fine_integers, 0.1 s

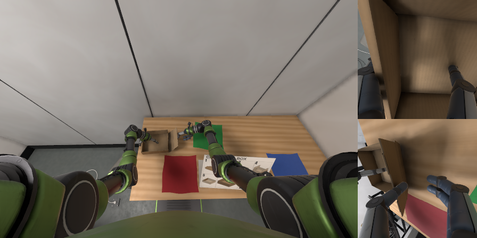R 529 -28 80, -4 54 -84, 7 -84 -54, 39, tips 0 -29 146, 12 28 146, -12 28 146. L 508 256 15, 0 -1 -100, 7 -100 1, 126, tips 0 75 146, 12 -74 147, -12 -74 147. Base. Camera 102 -2 979, 56 0 -83, -1 -100 0
52908,-2750,8029,-25649,-1050,288,3939,0,-2891,14550,1151,2754,14639,-1152,2762,14640,50832,25558,1475,31250,1123,-10,12610,0,7502,14552,1152,-7382,14679,-1151,-7384,14669,0,0,0

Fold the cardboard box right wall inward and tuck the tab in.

52955,-1977,8260,-25654,-1042,298,3974,0,-2951,14554,1152,2764,14645,-1152,2769,14647,50606,25614,514,31260,1100,-111,11685,0,6391,14954,1152,-6704,14897,-1151,-7079,14811,-7,4,-1
